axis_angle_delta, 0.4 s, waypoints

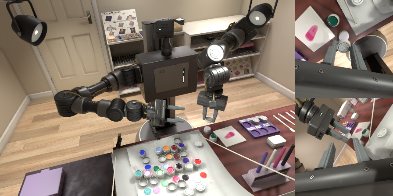R 483 -96 113, 35 93 -12, 67 -33 -66, 42. L 510 25 79, 0 -1 -100, -73 -68 1, 30. Base. Camera 1029 -355 623, -81 17 -57, 26 96 -8

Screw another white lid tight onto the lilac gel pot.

right position: -2.3 -0.8 -1.5; rotation: -0.25 -0.97 -0.08 36.9
left position: 0.0 -0.2 -1.0; rotation: 0.98 -0.16 -0.10 0.7; gripper: 0.1
base: 0.0 0.0 0.0
